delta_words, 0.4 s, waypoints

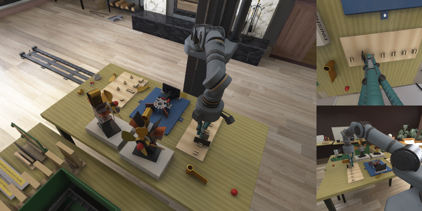R 198 689 481, 0 100 0, -9 0 100, 4. Base. Camera 745, 1 73 69, 100 -1 0

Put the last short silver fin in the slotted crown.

R left 41 up 47 away 39 cw 1 close 4 B500500500
